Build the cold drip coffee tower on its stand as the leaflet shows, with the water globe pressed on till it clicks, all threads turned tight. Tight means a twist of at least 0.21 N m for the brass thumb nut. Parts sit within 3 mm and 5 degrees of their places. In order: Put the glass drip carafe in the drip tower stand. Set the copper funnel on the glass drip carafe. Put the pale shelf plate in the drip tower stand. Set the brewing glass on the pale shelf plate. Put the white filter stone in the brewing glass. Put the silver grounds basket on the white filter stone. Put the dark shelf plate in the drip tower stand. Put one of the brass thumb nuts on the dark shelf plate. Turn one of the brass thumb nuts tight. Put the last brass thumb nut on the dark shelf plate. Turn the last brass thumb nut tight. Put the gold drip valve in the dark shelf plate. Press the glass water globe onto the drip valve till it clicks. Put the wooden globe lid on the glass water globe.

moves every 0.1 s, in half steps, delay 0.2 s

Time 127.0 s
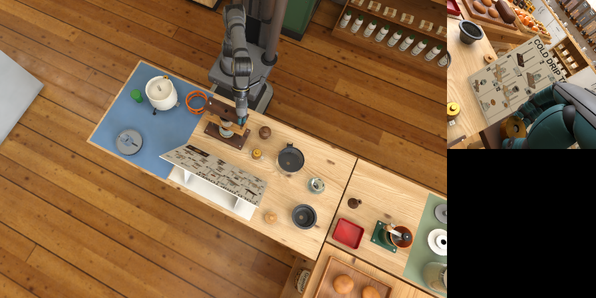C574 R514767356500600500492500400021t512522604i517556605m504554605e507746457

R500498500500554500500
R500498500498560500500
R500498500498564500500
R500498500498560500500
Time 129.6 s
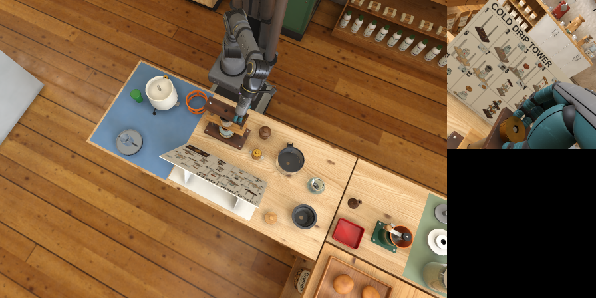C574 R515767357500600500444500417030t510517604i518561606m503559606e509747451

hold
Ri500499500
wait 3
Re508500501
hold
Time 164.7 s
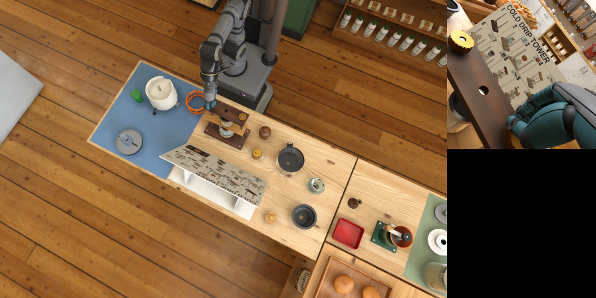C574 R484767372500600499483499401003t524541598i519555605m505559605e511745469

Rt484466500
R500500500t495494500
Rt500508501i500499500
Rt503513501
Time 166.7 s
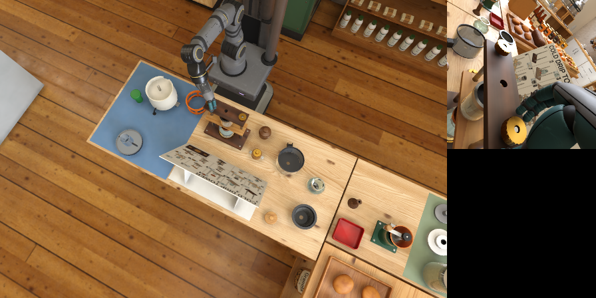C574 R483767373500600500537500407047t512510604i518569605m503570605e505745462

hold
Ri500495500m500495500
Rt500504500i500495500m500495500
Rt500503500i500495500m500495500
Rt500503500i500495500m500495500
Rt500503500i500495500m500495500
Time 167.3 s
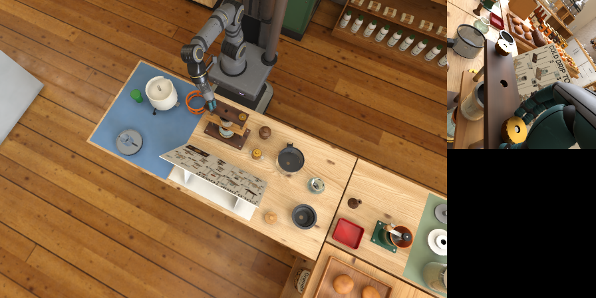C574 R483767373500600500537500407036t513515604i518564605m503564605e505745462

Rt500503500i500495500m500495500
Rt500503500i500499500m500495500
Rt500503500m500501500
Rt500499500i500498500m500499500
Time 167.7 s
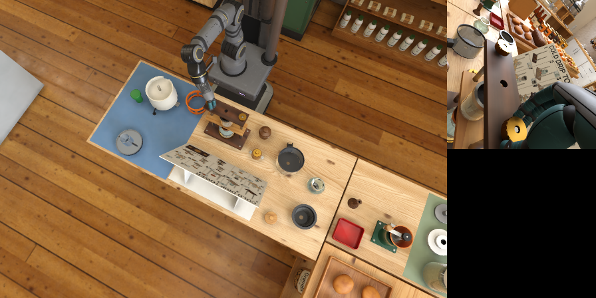C574 R483767373500600500537500407027t513519604i518558606m503558605e505745462

Rt501515497i500487497m500494498
Rt503529489i499478492m501488496
Rt503531487i499477491m501488495
Rt502528489i499480492m501490496
hold
R498500500500510500500
R498500502500530500500
R498500502500550500500
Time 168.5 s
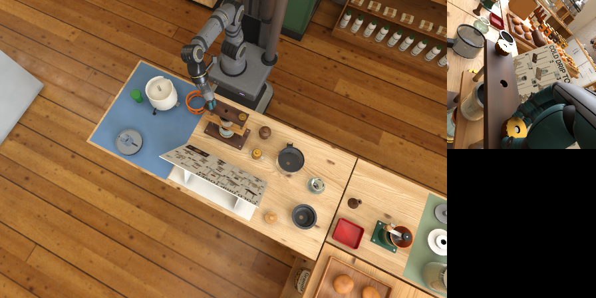C574 R483767373500600500537500407022t513522604i518556605m503556605e505745462

R498498502500562500500
R496498499498566500500t505531486i498478491m500488495
R496498499498566500500t508534483i498476489m500486494
R494498501498556500500t510537480i498474488m500484493
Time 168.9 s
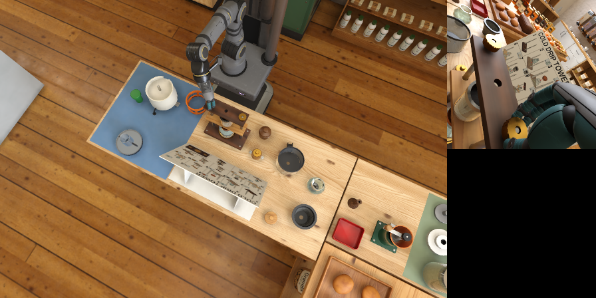C574 R483767373500600501516501401021t510523604i519556605m504557605e507745465

hold
R492498500500520500500t511537480
hold
hold
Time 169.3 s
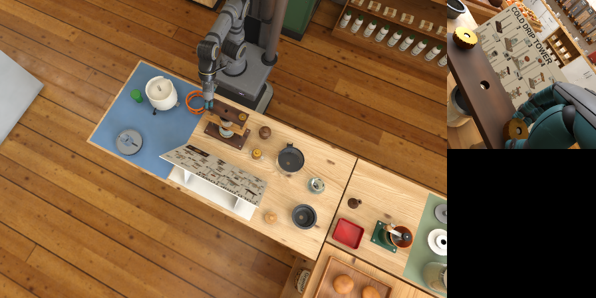C574 R484767373500600500486500401021t508523604i518556605m502557605e511745469

hold
Rt510529488i499479492m501488496
Rt503511497i499493498m501496499
R494496501t500499500i499501500m500501500
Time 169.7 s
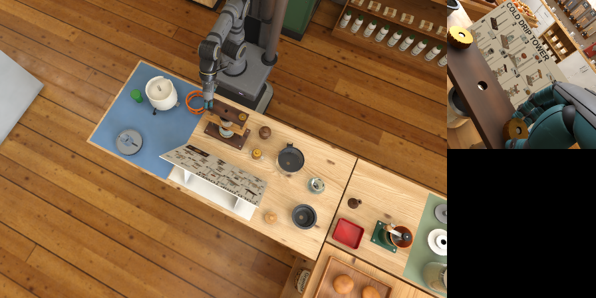C574 R483767373500600500483500402021t508523604i518556605m502557605e511745469

Rt499499500i499501500
Rt500499500i499502500m499502500
Rt500498500i499501500m500502500
Rt501494500i499504500m500506500
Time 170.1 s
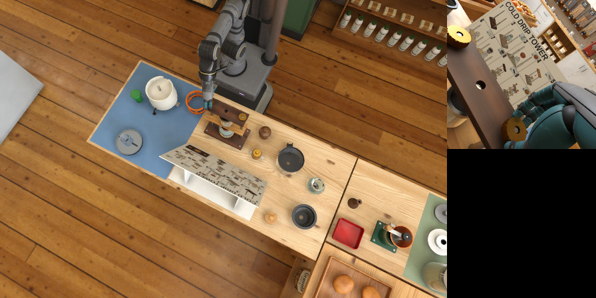C574 R483767373500600500482500402025t508520604i519559606m502558605e511745469

Rt502491500i499509499m501508500
Rt503494501m501505500
Ri500503500
Rt502499501
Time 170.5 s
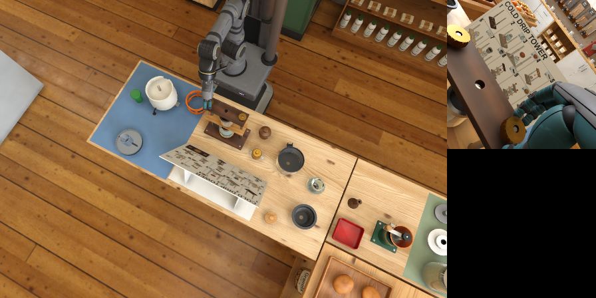C574 R483767373500600500482500402038t510514604i518565605m503565605e511745469

Rt502500500
R498500500
hold
R498488498t500495500i500505500m500505500
R501466496t500493500i500507500m500507500
R513450486498506498500
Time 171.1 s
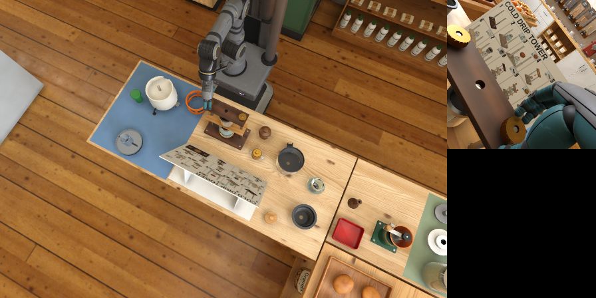C574 R483767373500600500482500402041t513513605i518566605m503566605e511745469

R532446471495516495500
R554452451491526492500
R576460433489532492500
R593472420489534492500
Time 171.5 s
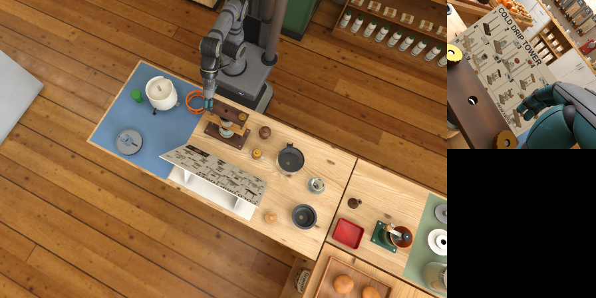C574 R486759370501600499477499403054t512506605i518573605m503572605e509745466

R604480414489532492500
R610494415489530492500
R613508420489528492500
R614526426489526492500
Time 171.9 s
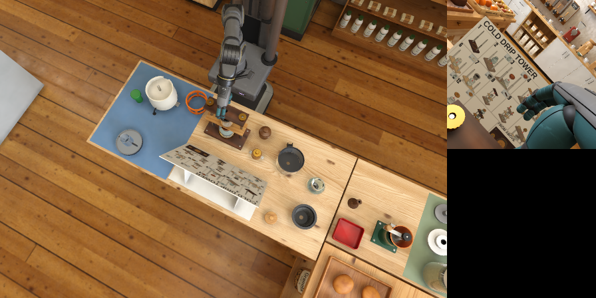C574 R501755358505600493460496408054t512506605i518573605m503572605e506746457

R614542434489528492500
R606558447490532490500
R593572461488538490500e522516461
R574582475486542489500
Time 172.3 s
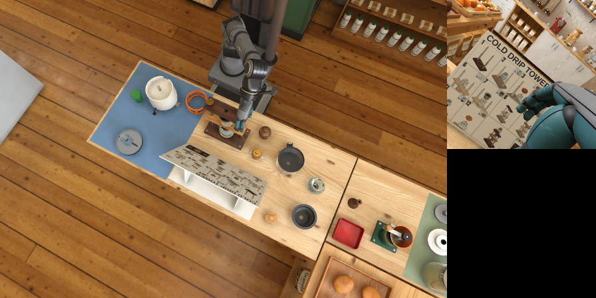C574 R519759346507599487446493416054t512506605i518573605m503572605e507749444

R556586486484544487500
R540584495484544487500
R530584502486546487500
R521584506486546487500
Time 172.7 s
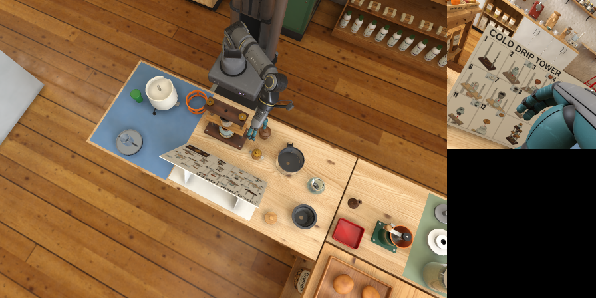C574 R532772341509597478428491431054t512506605i518573605m503572605e510751439

R517584507486546487500
R510582510486546487500
R508580512486546487500
R506580513486546487500
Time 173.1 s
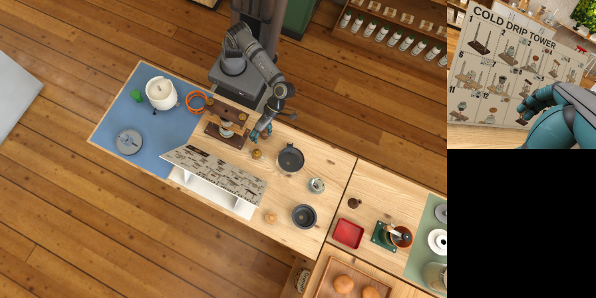C574 R536786341509594468412492452054t512506605i518573605m503572605e512752439

R503580515486546487500
R501580516486544487500
R499576516488544490500
R497560514489536492500
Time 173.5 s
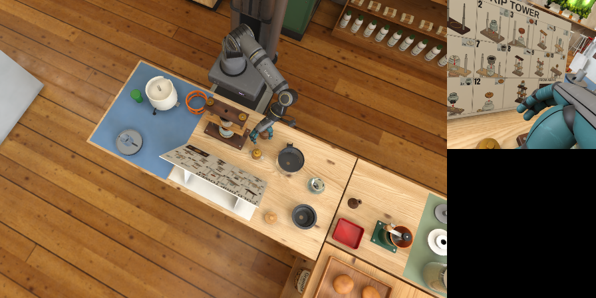C574 R537799343506591459403496477054t512506605i518573605m503572605e515753436

R499536508
hold
hold
hold
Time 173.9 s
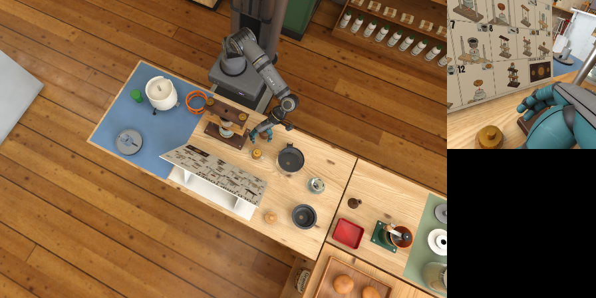C574 R537808345502588453400499495054t512506605i518573605m503572605e517755434

hold
Ri500501500
Rt500496500i499505500m500490497
Rt500490500i497511500m501475485
Rt500486499i495514499m501469469
Rt500487498i496511498m501476466
Rt500492499m501488475
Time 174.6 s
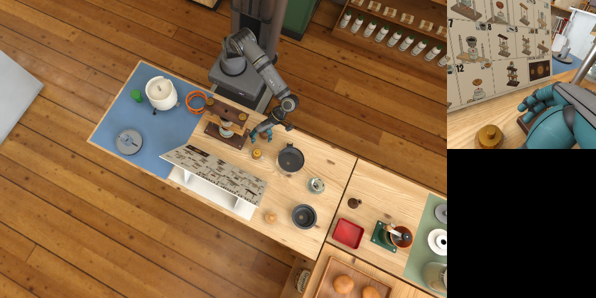C574 R537808345502588453400499495055t512502605i517578606m504561601e517755433

hold
Rm501498494
Rm500500496
R495510495t501505501i500489501m500500497
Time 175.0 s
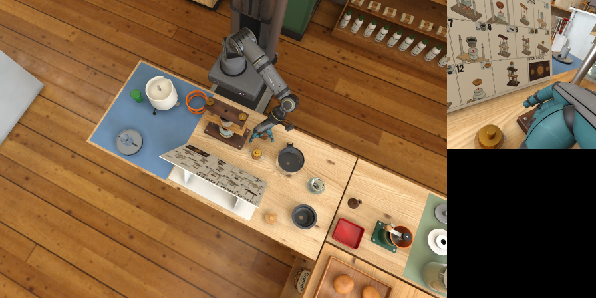C574 R537808345502588453400499495061t512489603i513589604m505537567e517755433

R487530485t500511501i500484501
R481552474t500515501i500485501
R480570466t500513500i500493500
R482572464t500505501i500493501
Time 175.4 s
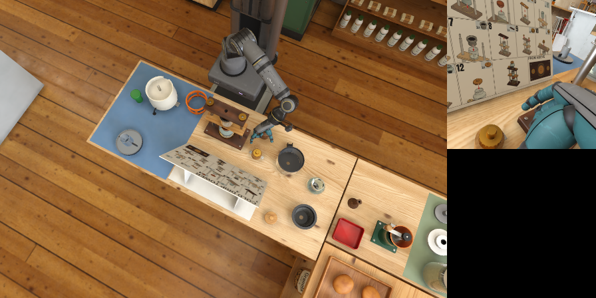C574 R536810344502588453400499495051t513494604i513579605m505537563e517755433

R490568466t501518499i501481498m500500498
R495550475t500502500i499500500m500500499
R497530485i500505500
R497512493i499511501m500500501
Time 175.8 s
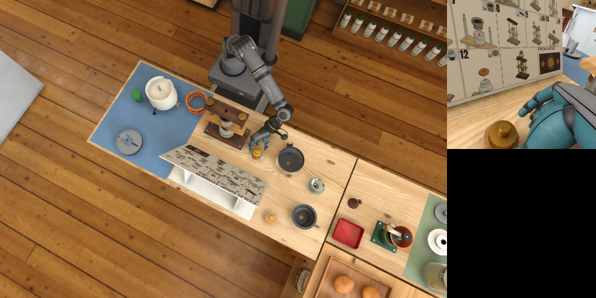C574 R534821339502588453400499495032t513508605i513566605m505537562e517759427

hold
Ri500501500
hold
Rt500503500
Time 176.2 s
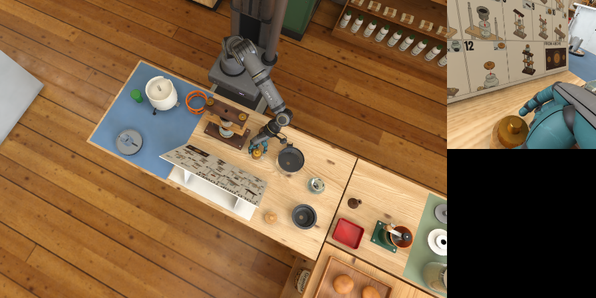C574 R533825337502588453400499495034t513507605i513571606m505537562e518761425

Rt500505500i500496500
hold
Rt500504500i500496500
Rt500504500i500495500
Ri500495500
Rt500504500i500495500
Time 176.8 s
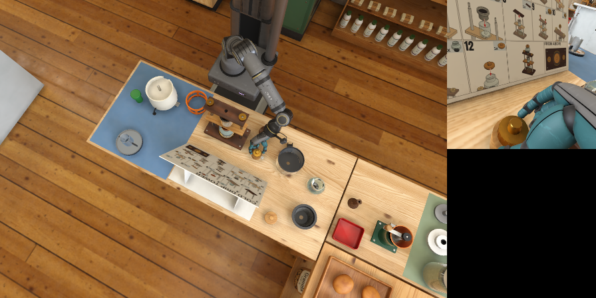C574 R533825337502588453400499495027t513512605i513567606m505537562e518761425

Rt500504500i500494500
Rt500504500i500499500
Rt500504500
Rt500504499i501494499
Rt500509498i501488497m500500498
R498494500t501512497i502483496m500500497
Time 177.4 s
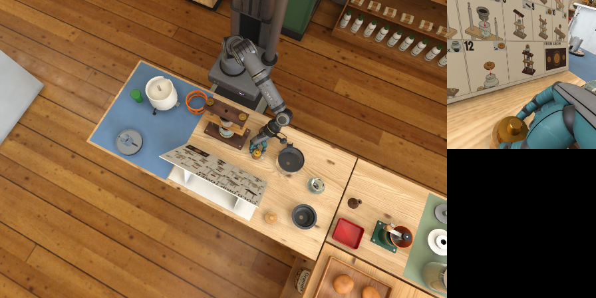C574 R533825337502588453400499495021t513517605i513563606m505537562e518761425

R500472502t501513497
R502444511500502498500t501514497i501486497m500500497
R508416532500504498500i501487497m500500497
R515402558500506500500
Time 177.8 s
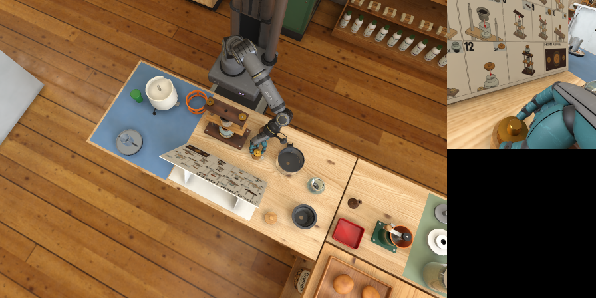C574 R533824337502588453400499495019t513517604i513560605m505537560e518761425

R520400585500510500500m500500497
R521404606500512500500
R510410618500514500500
R493418625500516500500m500500498
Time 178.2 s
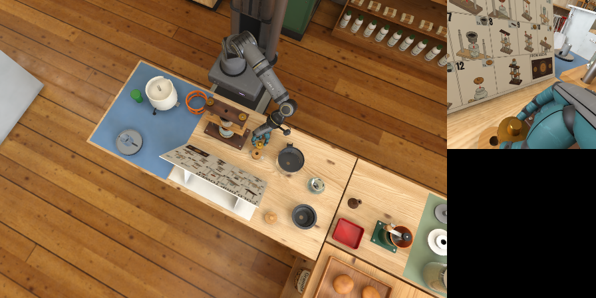C574 R536810344501588453400500498019t513517604i512560605m505537557e517756432

R466430624502518500500
R442440621502518500500
R421446615502516500500m500501499
R408450611502516500500
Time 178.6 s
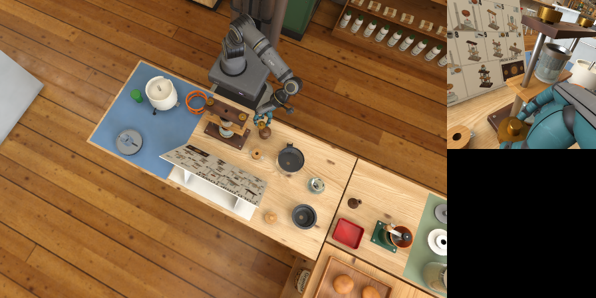C574 R536796363497588452400500506019t513517604i512560605m505537554e515748447

R400450607500514500500
R399448605502512500500
R399446603502512500500
R400444597502510500500
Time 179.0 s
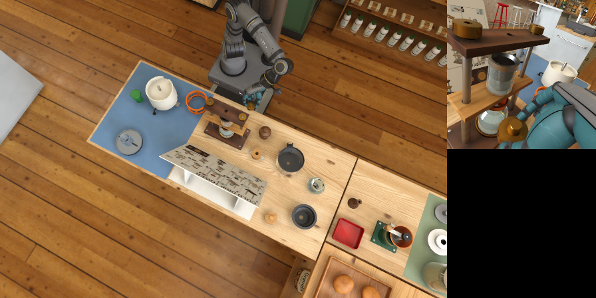C574 R523788381493588453401500514019t513517604i512560605m505538553e511745468

R410450587502508500500
R423456573500506500500
R448472547
R471484525
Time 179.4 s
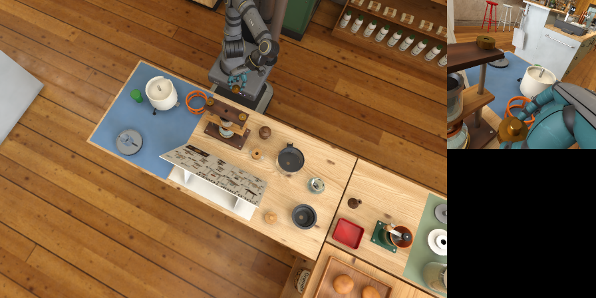C574 R508779397491588454402500519019t513517604i512560605m505538553e508748488

R488494508502502500500
hold
hold
hold
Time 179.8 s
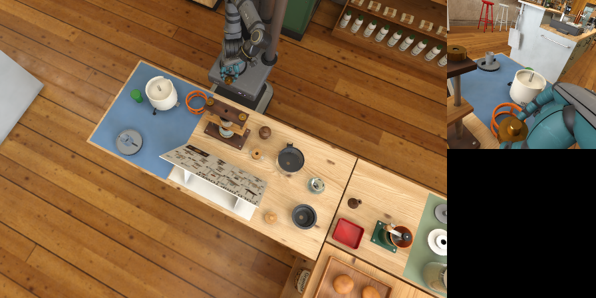C574 R501776403490588454402500521019t513517604i512560605m505538553e507751494

B501503500
B502510500
B504521500
B506532500
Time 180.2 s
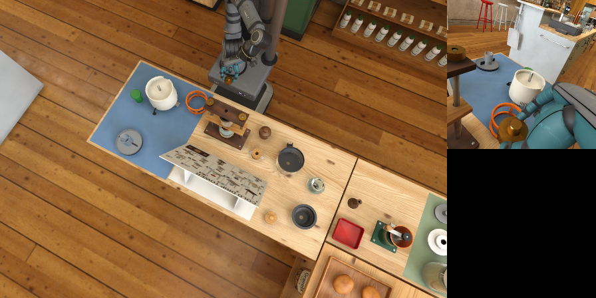C574 R501776403490588454402500521019t513517604i512560605m505538553e507751494

B509543500
B510551501
B512558501
B513562500
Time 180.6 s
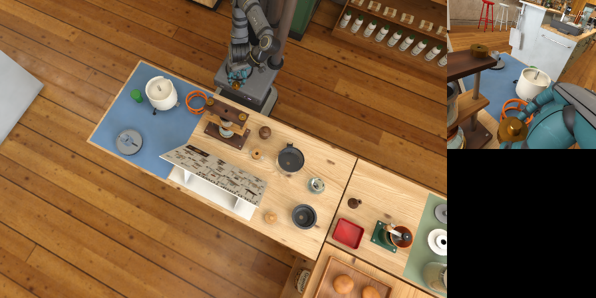C574 R511776395490588454402500521019t513517604i512560605m505538553e517751486

B513565500
B513567500
R498500500 B513566500
B513562500
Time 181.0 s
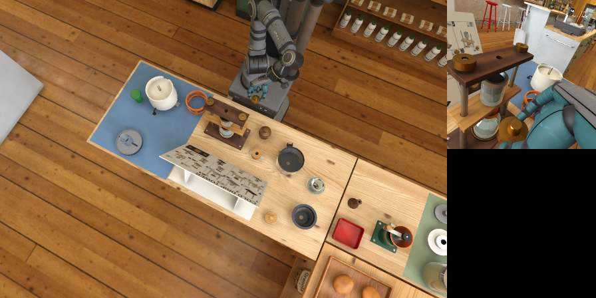C574 R532776378490588454402500521019t513517604i512560605m505538553e537751469

B512557501
B510550501
B508542500
B506532500
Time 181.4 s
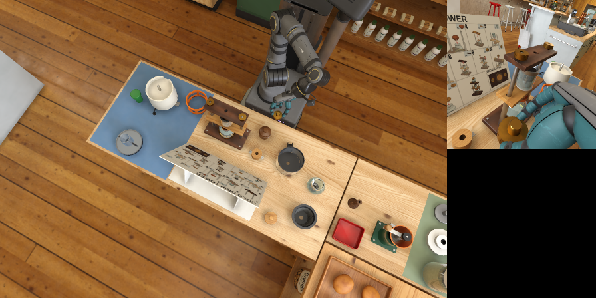C574 R553776361490588454402500521019t513517604i512560605m505538553e559751452

B504521500
B502510500
hold
hold
